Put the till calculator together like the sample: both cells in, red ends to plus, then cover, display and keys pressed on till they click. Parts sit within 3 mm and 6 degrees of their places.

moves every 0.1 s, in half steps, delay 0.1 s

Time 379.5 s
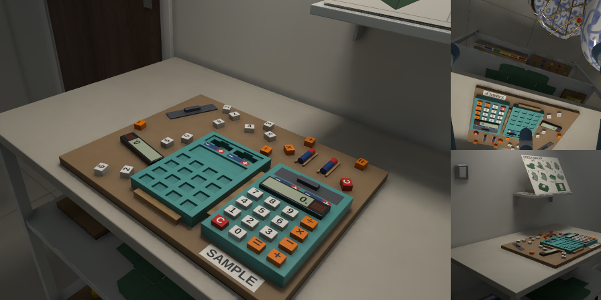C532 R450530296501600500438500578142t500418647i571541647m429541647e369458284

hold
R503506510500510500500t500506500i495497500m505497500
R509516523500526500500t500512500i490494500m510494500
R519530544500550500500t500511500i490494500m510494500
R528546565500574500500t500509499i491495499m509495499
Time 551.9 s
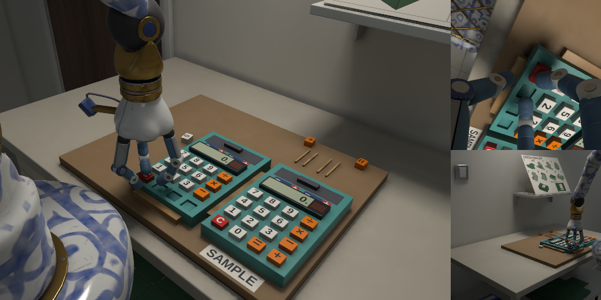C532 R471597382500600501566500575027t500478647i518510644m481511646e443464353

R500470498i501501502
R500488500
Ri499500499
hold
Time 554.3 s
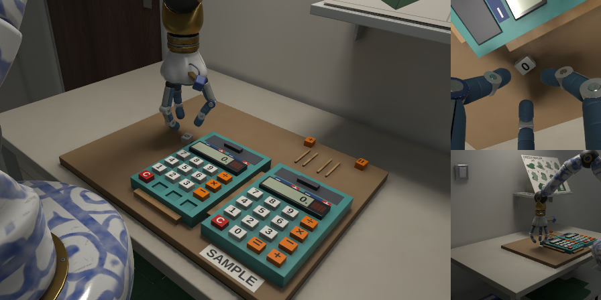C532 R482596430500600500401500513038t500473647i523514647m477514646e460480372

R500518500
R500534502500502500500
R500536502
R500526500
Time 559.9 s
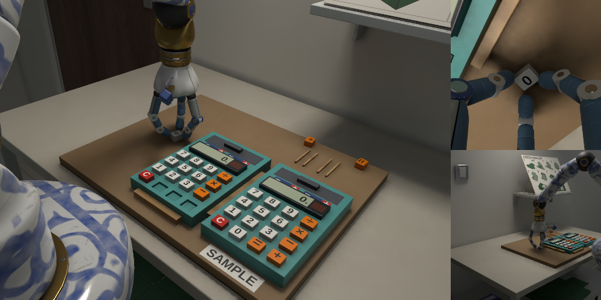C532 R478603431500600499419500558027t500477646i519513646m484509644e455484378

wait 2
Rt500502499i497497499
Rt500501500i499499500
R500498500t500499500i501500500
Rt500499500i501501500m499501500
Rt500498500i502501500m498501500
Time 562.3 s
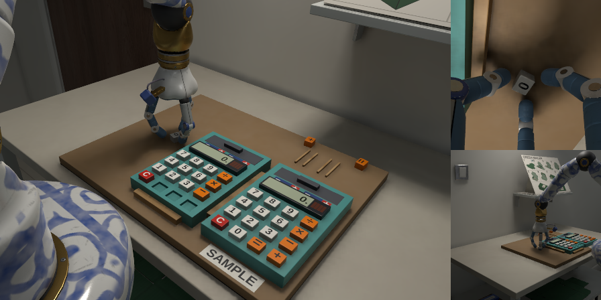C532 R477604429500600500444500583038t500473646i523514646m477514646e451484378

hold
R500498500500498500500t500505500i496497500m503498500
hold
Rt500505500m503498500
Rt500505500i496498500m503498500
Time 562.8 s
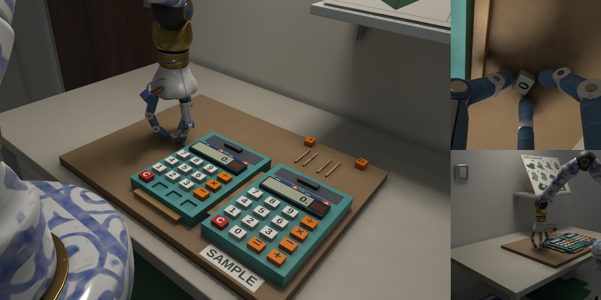C532 R477603429500600500443500582031t500477646i520512646m479512646e451484378

Rt500505500i496498500m503498500
Rt500505500i496498500m504498500
Rt500505500i496497500m504498500
Rt500499500i500499500m504498500
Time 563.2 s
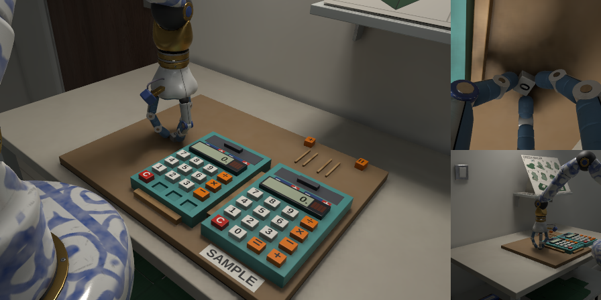C532 R477603429500600500443500582023t500482647i517510647m482510646e451484378

Rt500502499i497498499m501499499
R498496500t500506497i493496496m505497497
R500474498
R500452496500502500500t500505498i494496497
R500450480502514500500
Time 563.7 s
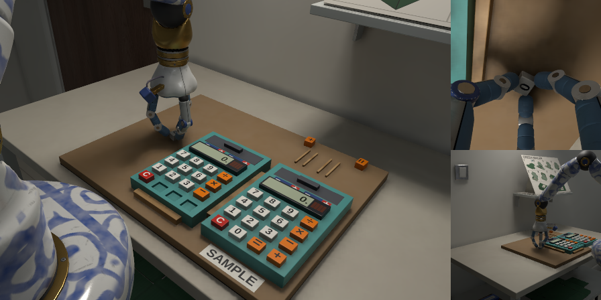C532 R477601429500600500443500582021t500483646i516510646m483510646e450482376

R499460458502532500500
R499476426504558502500
R498492398506580501500
R498498383506590503500
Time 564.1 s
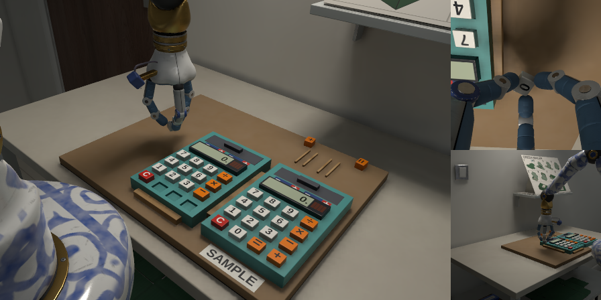C532 R477593420500600502465498594021t500483646i516510646m483510646e448473367

R496498384507590505500t500506498i493495497m506497498
R498500385507590505500t500506497m507496497
R497500390505586507500t500507497i492495496
R498502414503566506500
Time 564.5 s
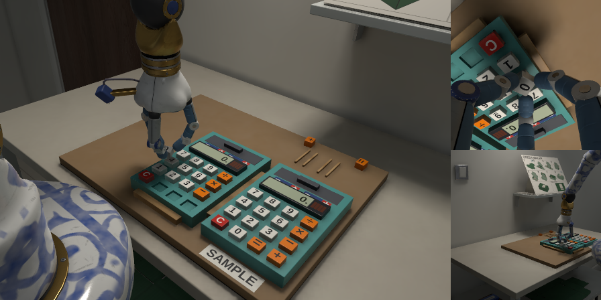C532 R476592394500600509533492594021t500483646i516510647m483510646e447464352

R499508444502544504500
R499516474500522502500t500505498i493495497m506497497
R501520492t500504498i495496497m505497498e505508522
R500514500e500508520
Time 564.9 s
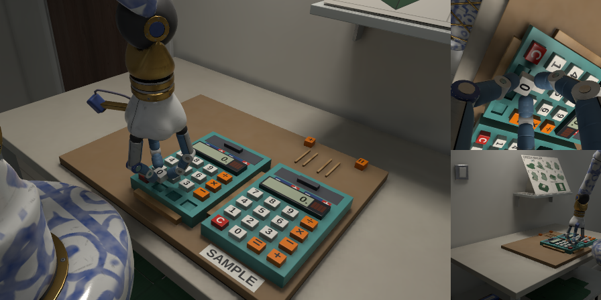C532 R476593381500599512564491576020t500483646i516510646m483510646e448461345

Rm504497498
R500500500i494496498
hold
hold
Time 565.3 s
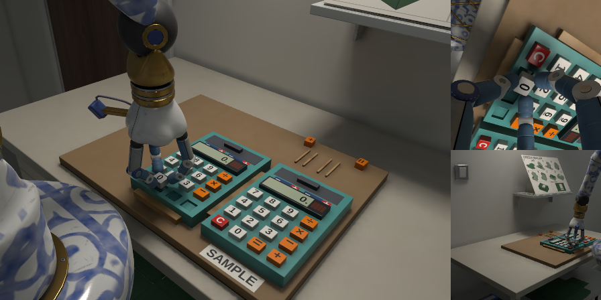C532 R476596381500599511564492576021t500483646i516510646m483509646e448462348

R498502500500502500500
R498506498498502498500
R498508498
R500506500
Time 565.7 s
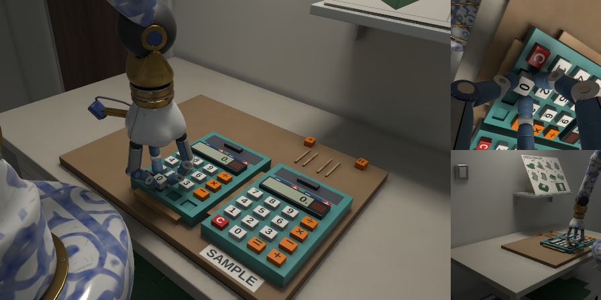C532 R476597381501599510565492576021t500483646i516510647m483509646e448462349

R502504498498502500500
R502502498494500501500
R500502502488500501500
R500504504484500500500
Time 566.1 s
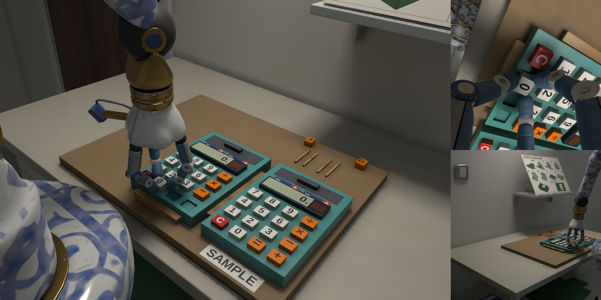C532 R476598380501600509565493575021t500483646i516510647m483509646e447463350

Rt500505498i494496497m505497498
R500500500496500500500
Rm505498498
hold
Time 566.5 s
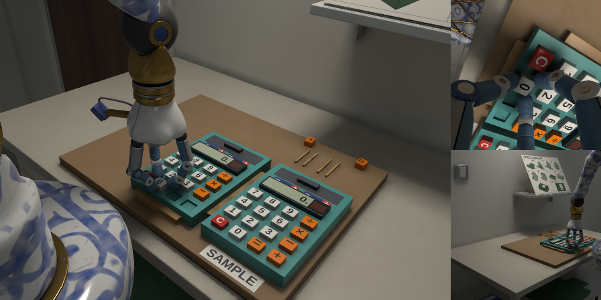C532 R476598381500600500565499576021t500483646i516510647m483510646e444465355

R500500500t500503499i495496498m504498499
Rt500501500i498499500m501499500
R500502500t500499500i501500500m499500500
Rt500499500i501501500
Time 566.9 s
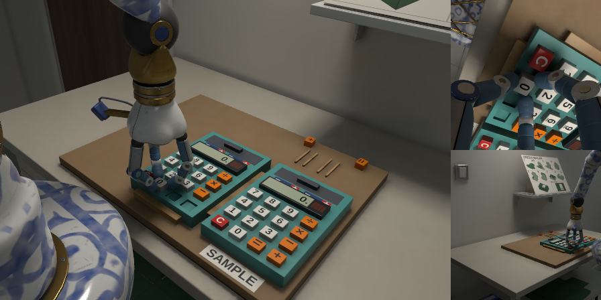C532 R476598381500600500565500576022t500483647i516510647m483510647e444465355

Rt500498500i502501500m498501500
R500498500t500498500i503501500m498501500
R500494500
R500486500i503501500m500500499
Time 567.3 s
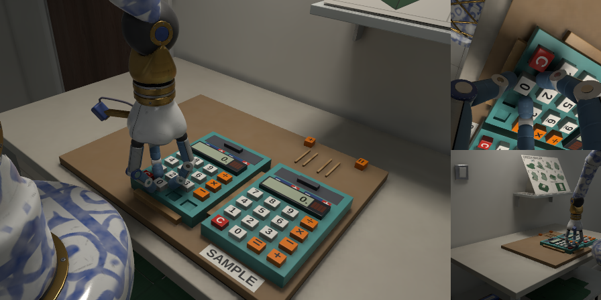C532 R476598381500600500565500576026t500480647i518511647m481511647e444465355

R502478496
R506482479t500498500i501500500m501500500
R510494465500500502500i500499500m500500501
R507508473
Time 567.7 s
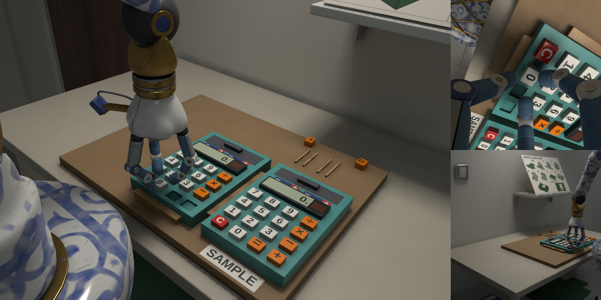C532 R477595378500600500565500576028t500479647i520512647m481511646e444463351

R503516490m499500500
R500522500
R500520500
R500496498
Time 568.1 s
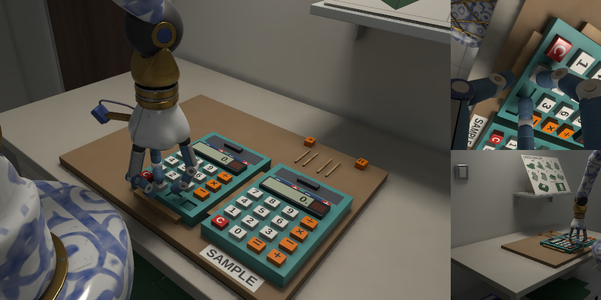C532 R477597376500600501565499576028t500478647i519510644m481511646e446463351

R500470496i501502503
R500470498
hold
hold
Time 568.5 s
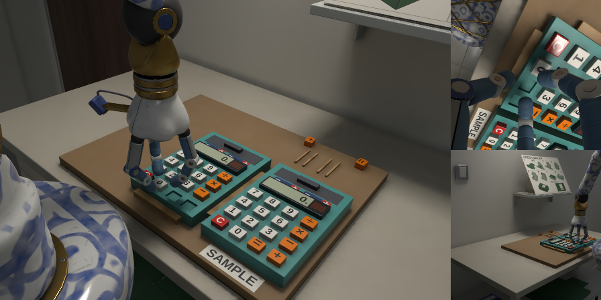C532 R477593375499600501565500576029t500478647i520512647m480511646e445461347

hold
R519494506500492500500t500498500i501500500m499501501
R544490513500480498500
R575494523502466498500m499501500
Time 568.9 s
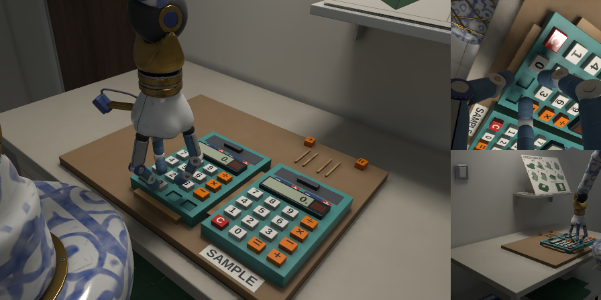C532 R480592376500600500562500579030t500477647i520512647m480511647e445462347

R599498533503456496500e543522539
R611500535503450496500
R613500535503448494500
R613500535503450494500
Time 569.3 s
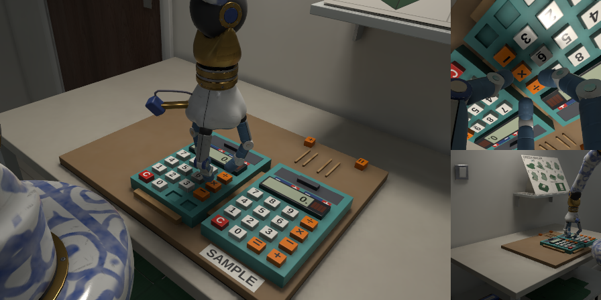C532 R502592384501600502532497595032t500476647i521512647m479512646e454466354

R613500535503450494500
R611500535503450494500
R613500535503448492500
R613500537503448492500e564544516
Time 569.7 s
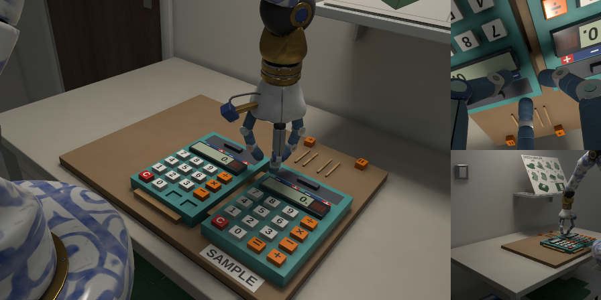C532 R526592392504600505494495600032t500476647i521512647m479512646e469473360

R611500537503450492500
R611500537501450490500
R611498535501448490500
R611500537501448490500
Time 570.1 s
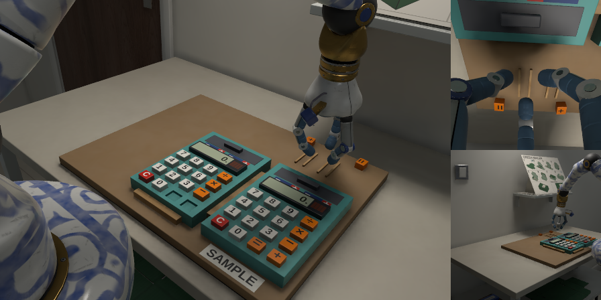C532 R551592400507599508457496590032t500476647i521512647m479512646e484484363

R609502537503452492500
R584518528503462492500
R552530518501474494500
R525522511
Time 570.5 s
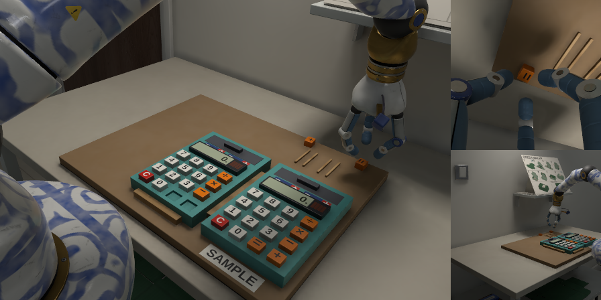C532 R571594406509599511430498571032t500476647i521512647m479512646e499499363

hold
R500500502502500498500
hold
R500504500
